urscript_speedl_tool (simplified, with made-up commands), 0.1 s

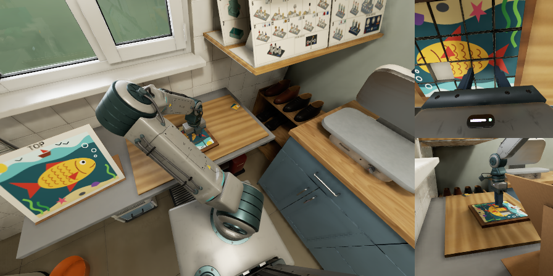R -65 656 510, 0 100 0, 86 0 52, 47. Camera 1538, 0 79 61, 100 0 0

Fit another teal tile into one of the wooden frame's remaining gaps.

speedl(in_tool([0.000, 0.000, 0.000, 0.00, 0.00, 0.00]), a=5)
rq_move(123)
